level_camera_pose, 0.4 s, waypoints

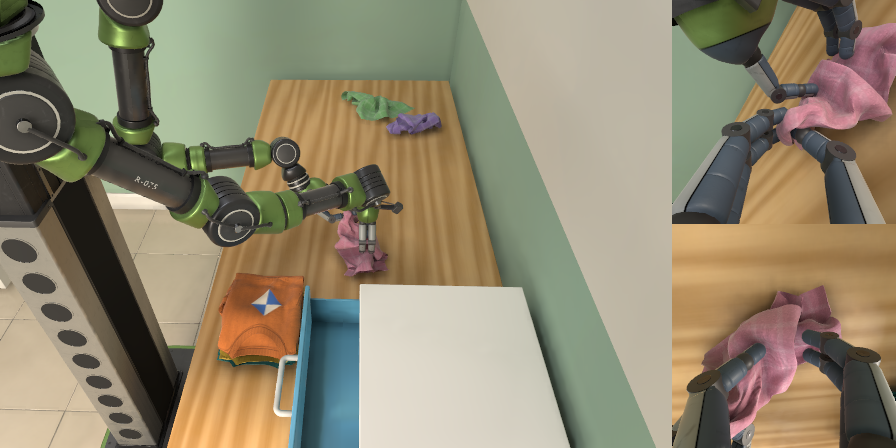R 67 927 949, 0 100 -5, -3 -5 -100, 40, tips 0 -29 145, 12 28 147, -12 28 146. L 28 892 1027, 89 45 -8, -44 78 -45, 0, tips 0 7 145, 12 -3 148, -12 -2 147. Base. Camera 1765, -1 67 74, 100 1 0
R517732487500600495497495400040t500500500i500500500m500500500 L507723507589545492456578455000t500500500i500500500m500500500 B500500500

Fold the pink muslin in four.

R516721485502600499497499400040i500500499m500501500 L507723507589545492456578455001t500476486i500521488m500520489
